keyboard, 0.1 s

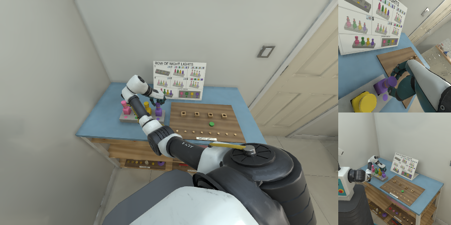R -75 531 539, 0 100 0, 90 0 44, 28, tips 15 24 124, 25 69 126, 5 67 124, -10 42 56, -22 42 51. Base. Head -32 49. Camera 680, 0 76 65, 100 0 0

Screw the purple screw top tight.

> z10 thumb 0 -3 0 index -1 4 0 middle 0 3 1 ring 0 -2 2 little 0 -1 1
